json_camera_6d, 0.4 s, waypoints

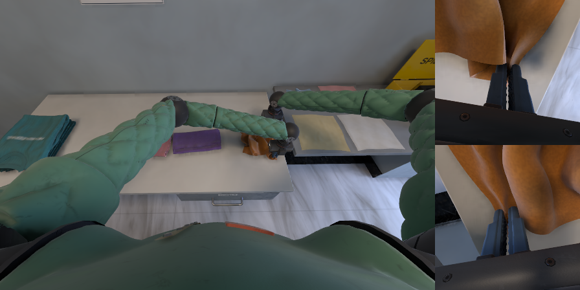R 318 -121 991, 1 54 84, -100 0 1, 5. L 319 58 874, 1 55 83, 100 0 -1, 5. Base. Head 0 56. Camera 1578, 0 -55 -83
{"right": {"position": [0.318, -0.121, 0.991], "rotation": [-0.001, 0.839, -0.544, -1.000, 0.004, 0.008], "gripper": 0.005}, "left": {"position": [0.319, 0.058, 0.874], "rotation": [0.008, -0.835, 0.550, 1.000, 0.001, -0.013], "gripper": 0.005}, "base": [0.000, 0.000, 0.000], "head": [-0.001, 0.979]}

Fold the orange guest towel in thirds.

{"right": {"position": [0.317, -0.121, 0.991], "rotation": [-0.011, 0.832, -0.555, -1.000, -0.007, 0.008], "gripper": 0.000}, "left": {"position": [0.318, 0.057, 0.874], "rotation": [0.001, -0.835, 0.551, 1.000, -0.005, -0.009], "gripper": 0.000}, "base": [0.000, 0.000, 0.000], "head": [0.000, 0.978]}
